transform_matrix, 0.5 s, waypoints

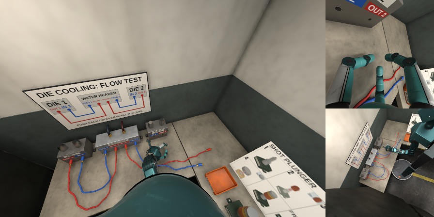R 445 29 63, 64 -55 -53, -36 -83 42, 30, tips 0 -23 152, 20 12 153, -20 12 153. Base. Camera 109 8 852, 68 7 -73, 10 -99 0
matrix: 0.675 -0.359 0.644 0.445 0.079 -0.834 -0.547 0.029 0.733 0.420 -0.535 0.063; gripper: 0.030; thumb: 0.000 -0.023 0.152; index: 0.020 0.012 0.153; middle: -0.020 0.012 0.153
base: 0.000 0.000 0.000

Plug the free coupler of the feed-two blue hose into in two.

matrix: 0.671 -0.630 0.391 0.435 -0.201 -0.662 -0.722 -0.059 0.714 0.406 -0.571 0.056; thumb: 0.000 -0.023 0.153; index: 0.020 0.011 0.152
